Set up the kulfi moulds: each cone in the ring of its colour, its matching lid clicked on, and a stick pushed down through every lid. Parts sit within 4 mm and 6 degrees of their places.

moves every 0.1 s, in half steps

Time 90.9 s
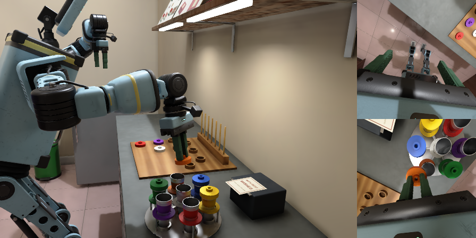C515 R506579440516598490447500415017e432533405 L403525597500600500558500418110e360503653

hold
R498502497
R484510479
R470520464
R474524467
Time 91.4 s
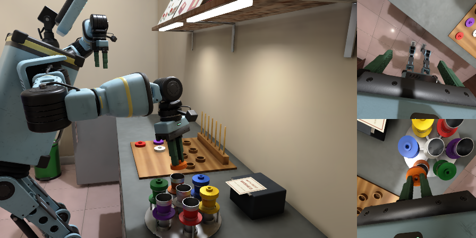C515 R503581436516598490447500415017e427533403 L403525598500600500558500418110e360503653

R486522481
R496520493
R502518499
R505512497
R510504494
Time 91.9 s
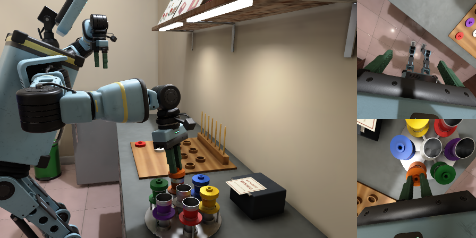C515 R502586433516598490447500415017e425533402 L403525598500600500558500418110e360503653

R508502495505500508500
R503504498511500517500e521506508
R500508500513500520500
R499510503513500520500
R497512502509500514500
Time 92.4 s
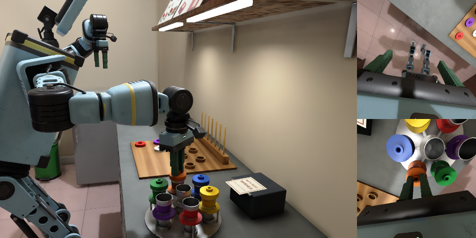C515 R503588433501600500447500415017e430534404 L403525597500600500558500418110e360503653

R497514502
R498518501
R497522499
hold
hold
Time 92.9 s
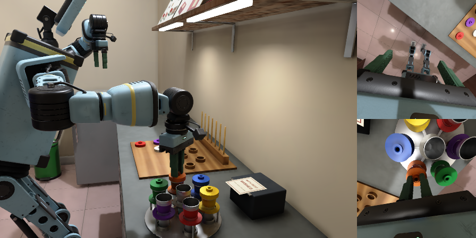C515 R503589433501600499447500415017e430533405 L403525598500600500558500418110e360503653

R500510500501500502515
R498496501
R497474507
R494454520502496499500
R489466557502488499500
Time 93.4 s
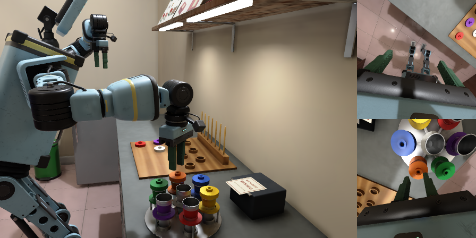C515 R502584435500600500448500415032e431533405 L403525597500600500558500418110e360503653

R482490592500480500500e523500509
R479506605500476500500e531500516
R479512605500474500500e536494520
R477516606501474502500e544492524
R477518606501476502500
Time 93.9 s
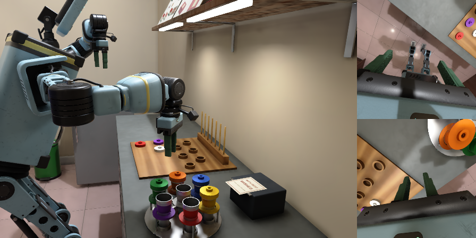C515 R496585465500600500470500405032e440532409 L403525597500600500558500418110e360503653

R479518605500476500500
R479518605500474500500
R478518604500474500500
R477518606502474499500
R479518605502476499500e562492565
